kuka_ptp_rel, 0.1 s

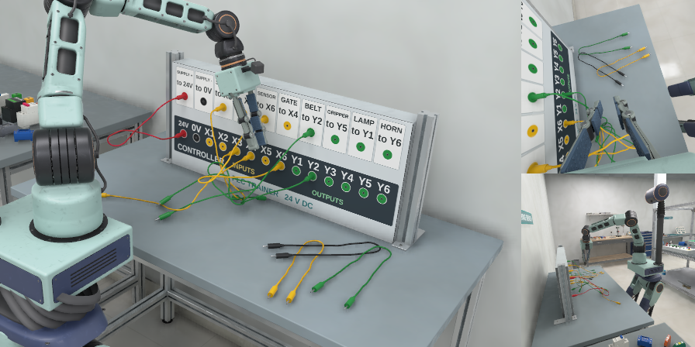R joints -49 44 -77 99 23 61 60, 507 -136 250, 0 -40 -91, -100 0 0, 28. Torso joints 348. Base. Camera -715 -863 796, 79 46 -41, 52 -85 6

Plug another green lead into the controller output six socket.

PTP_REL {A1 1.80, A2 1.39, A3 -0.01, A4 -0.48, A5 0.67, A6 1.01, A7 2.30}
